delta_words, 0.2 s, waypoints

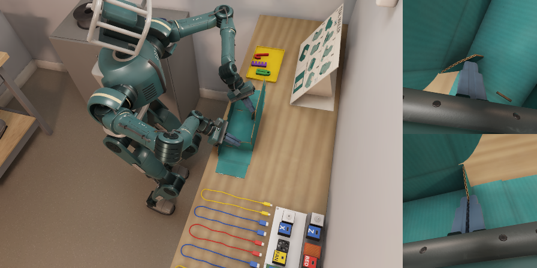R 45 1155 766, 82 52 -24, -29 1 -96, 2. L 119 1144 935, 47 80 -37, -85 52 5, 0. Base. Camera 1198, -7 81 58, 100 9 0

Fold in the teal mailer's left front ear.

R left 1 down 3 tipaway 0 close 2 L left 15 up 29 away 26 tipnear 3 tipleft 2
